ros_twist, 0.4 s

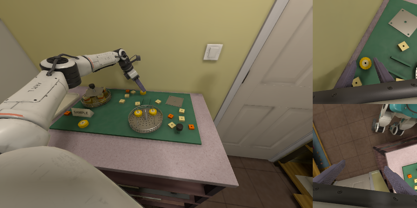R 399 -300 263, 0 0 -100, 0 100 0, 128. L 651 477 46, 38 -21 -90, -50 -87 0, 56. Base. Head 32 39. Camera 143 45 431, 66 41 -63, 52 -85 0

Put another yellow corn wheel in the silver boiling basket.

right_twist: {linear: {x: 0.000, y: 0.000, z: 0.000}, angular: {x: 0.00, y: 0.00, z: 0.00}}
right_gripper: {position: 0.128}
left_twist: {linear: {x: 0.002, y: -0.003, z: -0.064}, angular: {x: 0.00, y: 0.00, z: 0.00}}
left_gripper: {position: 0.056}
cmd_vel: {linear: {x: 0.000, y: 0.000}, angular: {z: 0.000}}
head: {pan: 0.00, tilt: 0.00}
